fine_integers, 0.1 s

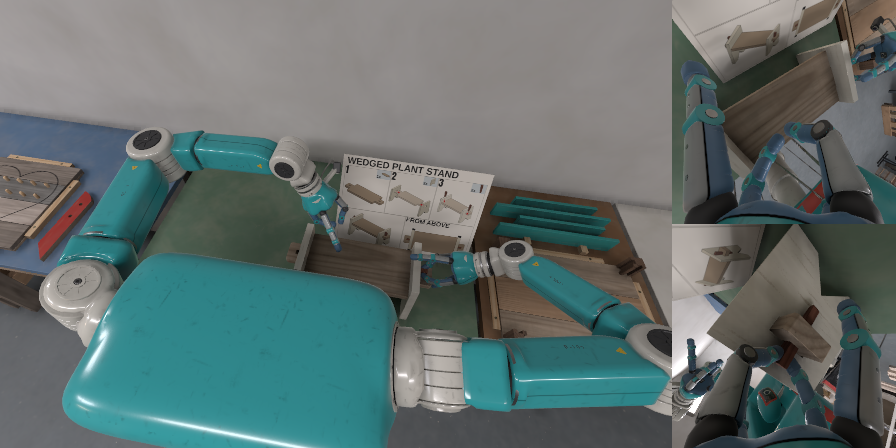R 312 -323 148, 0 83 -56, -100 2 3, 5, tips 0 -10 122, 75 0 122, 0 9 122, -76 0 122. L 360 -79 246, -4 -48 -87, 29 -84 45, 5, tips 0 10 121, 92 0 112, 0 -8 120, -93 0 112. Base. Camera -84 -133 878, 57 7 -82, 16 -99 2
31172,-32312,14789,-16135,16636,8807,519,0,-983,12185,7547,0,12200,0,875,12248,-7570,0,12209,35952,-7898,24610,26176,3735,-1569,452,0,951,12117,9195,0,11225,0,-841,12025,-9272,0,11163,0,0,0

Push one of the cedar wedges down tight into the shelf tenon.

31161,-32351,14886,-16124,16622,8818,0,0,1272,10521,7570,0,12194,0,-2278,9510,-7537,0,12223,34072,-12100,23152,26892,2058,-870,643,0,1251,12317,9513,0,10910,0,-1341,12325,-9672,0,10863,0,-3,5
